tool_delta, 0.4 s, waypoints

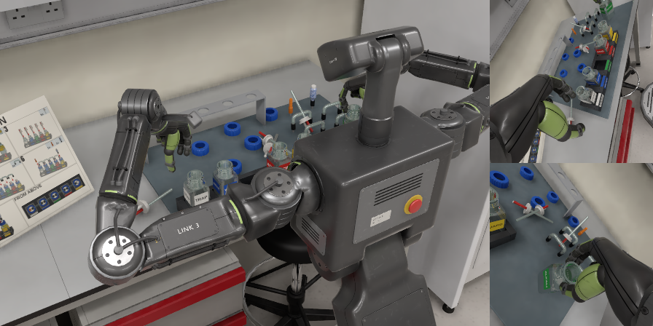R 312 893 1441, 0 100 1, -79 -1 62, 34, tips 15 22 124, 23 70 125, 6 71 125, -10 40 62, -21 40 55. L -164 758 1028, 0 100 -1, -29 -1 -96, 51, tips 15 -14 124, 23 -79 126, 7 -80 126, -10 -40 66, -21 -39 59. Base. Camera 1038, -1 60 80, 100 2 0

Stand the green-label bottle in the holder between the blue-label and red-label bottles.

R519507394500499496485t502529491i498484496m500486496r500501496l500500497 L500500500500500500501t500500500m500500500r500500500l500500500 B500500500
